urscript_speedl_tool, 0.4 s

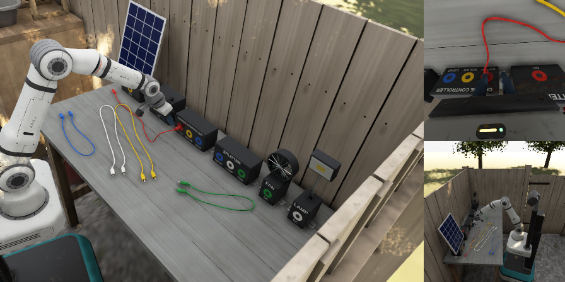R -90 902 1171, 35 90 26, -70 7 71, 30. Base. Camera 986, 7 65 76, 99 -11 0

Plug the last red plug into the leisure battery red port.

speedl(in_tool([0.022, 0.275, -0.084, -0.23, -0.02, -0.41]), a=5)
rq_move(186)
set_base([0.000, 0.000, 0.000])
